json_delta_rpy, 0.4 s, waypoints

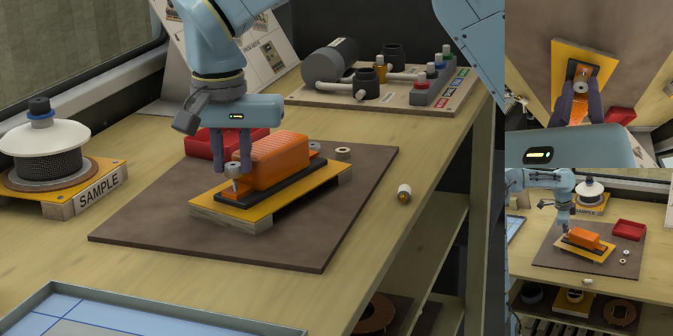R 562 -40 948, 1 0 -100, 97 26 1, 22. Camera 97 807 1331, 42 -83 -38, -90 -43 -6

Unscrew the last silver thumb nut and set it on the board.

{"arm": {"position": {"x": 0.7, "y": 44.9, "z": -21.8}, "rotation": {"roll": 0.0, "pitch": 0.0, "yaw": -19.6}, "grip": 0.26}}
